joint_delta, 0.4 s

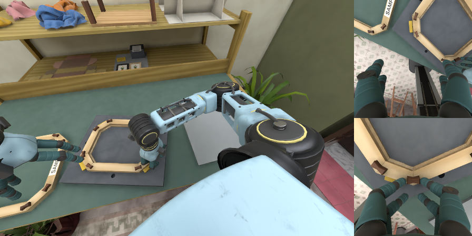R joints 61 41 -81 131 66 -97 150, 320 -98 918, 2 -2 -100, 45 -89 3, 27, tips 18 -21 131, 19 22 131, -19 18 130, -19 -18 130. L joints 104 49 -86 120 -74 98 -18, 384 147 1103, 0 0 -100, 0 -100 0, 112, tips 19 66 131, 19 -66 131, -19 -66 131, -19 66 131. Torso joints 735. Base. Head -39 52. Camera 112 -47 1428, 48 -39 -79, -62 -78 0

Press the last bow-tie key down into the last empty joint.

R513498519510526482507499t500500500i500500500m500504501r500496501 B500500500
